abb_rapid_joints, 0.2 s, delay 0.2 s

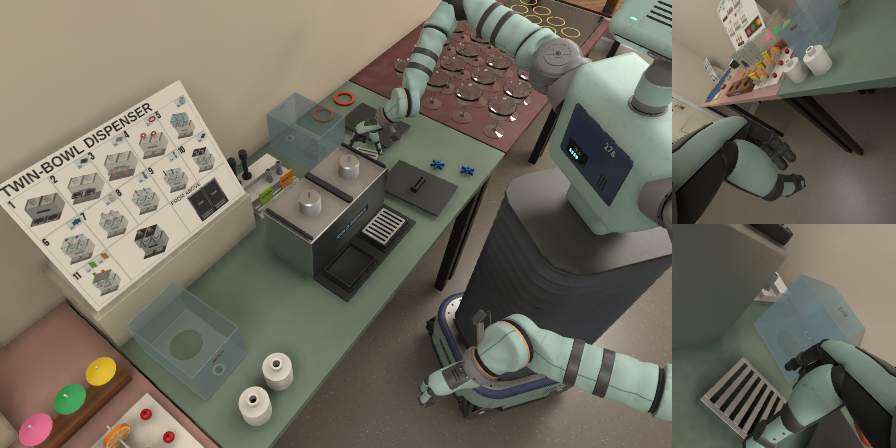R joints 75 89 -101 117 52 -64 124, 452 -413 862, 0 1 -100, 84 -54 0, 56, tips 13 -8 104, 12 85 105, 5 37 62. L joints 63 77 -67 107 69 -65 81, 542 319 923, 0 1 -100, -100 -9 0, 15, tips 13 -25 105, 18 -53 105, 4 -53 105. Torso joints 255. Base. Camera 806 558 1807, -17 -60 -78, -97 26 1
T_ROB_R: MoveAbsJ [74.8,89.4,-101.0,117.1,52.3,-63.6,124.1], vmax, fine, tool0;
T_ROB_R: g_MoveTo 56.1;
T_ROB_R: Set_thumb [12.6,-8.1,104.0];
T_ROB_R: Set_index [12.4,84.6,105.2];
T_ROB_R: Set_middle [5.0,36.5,62.2];
T_ROB_L: MoveAbsJ [62.9,77.4,-66.5,107.0,69.2,-65.2,80.9], vmax, fine, tool0;
T_ROB_L: g_MoveTo 15.5;
T_ROB_L: Set_thumb [12.5,-25.2,104.8];
T_ROB_L: Set_index [18.0,-53.1,105.3];
T_ROB_L: Set_middle [4.0,-53.5,105.0];
Set_torso [255.0];
Set_base [0.0,0.0,0.0];

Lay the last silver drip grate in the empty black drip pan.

T_ROB_R: MoveAbsJ [73.9,88.7,-101.0,116.4,51.5,-63.2,124.8], vmax, fine, tool0;
T_ROB_R: Set_thumb [12.8,-7.5,104.2];
T_ROB_R: Set_index [12.4,86.5,104.5];
T_ROB_R: Set_middle [5.0,36.6,61.4];
T_ROB_L: g_MoveTo 15.1;
T_ROB_L: Set_index [18.0,-52.8,105.3];
T_ROB_L: Set_middle [4.0,-53.1,105.0];
Set_base [0.0,-0.2,0.0];
